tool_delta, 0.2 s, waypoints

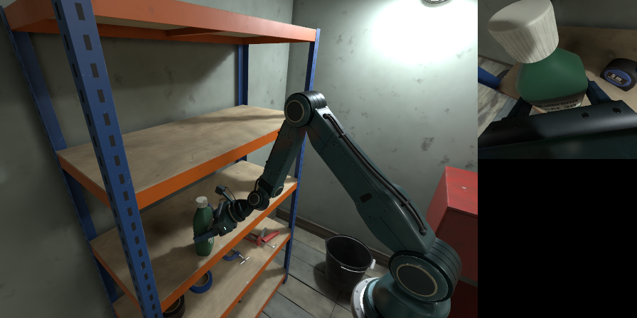R -122 516 578, -82 56 10, 11 -1 99, 85. Camera 602, 0 42 91, 100 0 0

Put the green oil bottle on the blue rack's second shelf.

R501500499500500500490
